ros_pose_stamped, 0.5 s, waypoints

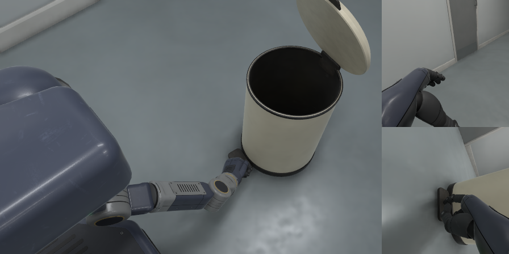R 78 -597 26, -24 -40 -88, 74 -67 10, 0, tips 33 78 95, 32 108 122, 5 40 64, -10 37 59, -22 37 54. L 358 45 489, 2 -58 -81, -84 43 -33, 96, tips 15 12 123, 21 -106 124, 4 -106 125, -13 -107 122, -28 -104 102. Camera -236 -241 1068, 46 -28 -84, -62 -78 -8
right_pose: {position: {x: 0.0780, y: -0.5966, z: 0.0261}, orientation: {x: 0.892, y: 0.383, z: -0.197, w: 0.140}}
right_gripper: {position: 0.0000}
right_thumb: {thumb_x: 0.0328, thumb_y: 0.0778, thumb_z: 0.0949}
right_index: {index_x: 0.0318, index_y: 0.1079, index_z: 0.1217}
right_middle: {middle_x: 0.0052, middle_y: 0.0400, middle_z: 0.0641}
right_ring: {ring_x: -0.0100, ring_y: 0.0375, ring_z: 0.0586}
right_little: {little_x: -0.0222, little_y: 0.0375, little_z: 0.0544}
left_pose: {position: {x: 0.3579, y: 0.0451, z: 0.4890}, orientation: {x: 0.457, y: -0.836, z: 0.274, w: 0.135}}
left_gripper: {position: 0.0960}
left_thumb: {thumb_x: 0.0150, thumb_y: 0.0120, thumb_z: 0.1231}
left_index: {index_x: 0.0211, index_y: -0.1056, index_z: 0.1242}
left_middle: {middle_x: 0.0040, middle_y: -0.1062, middle_z: 0.1253}
left_ring: {ring_x: -0.0126, ring_y: -0.1069, ring_z: 0.1215}
left_little: {little_x: -0.0281, little_y: -0.1044, little_z: 0.1022}

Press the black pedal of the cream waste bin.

right_pose: {position: {x: 0.0830, y: -0.5762, z: 0.1049}, orientation: {x: 0.889, y: 0.389, z: -0.205, w: 0.128}}
right_thumb: {thumb_x: 0.0328, thumb_y: 0.0777, thumb_z: 0.0949}
right_index: {index_x: 0.0316, index_y: 0.0991, index_z: 0.1242}
right_middle: {middle_x: 0.0053, middle_y: 0.0400, middle_z: 0.0644}
right_ring: {ring_x: -0.0101, ring_y: 0.0372, ring_z: 0.0591}
right_little: {little_x: -0.0217, little_y: 0.0367, little_z: 0.0552}
left_pose: {position: {x: 0.3578, y: 0.0446, z: 0.4895}, orientation: {x: 0.457, y: -0.836, z: 0.274, w: 0.135}}
